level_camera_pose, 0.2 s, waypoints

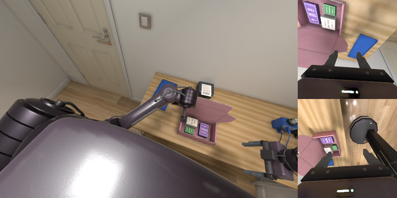R 414 536 37, -32 94 13, -37 0 -93, 100. L 185 568 318, 15 91 38, -97 6 24, 60. Head 27 58. Camera 814, 0 85 53, 100 0 0
R604634259468594513463500407100 L546642330515591538403506524060 E500500

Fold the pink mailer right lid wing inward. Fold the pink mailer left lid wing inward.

R606635264468594513463500407060 L547641332524586545406508535030
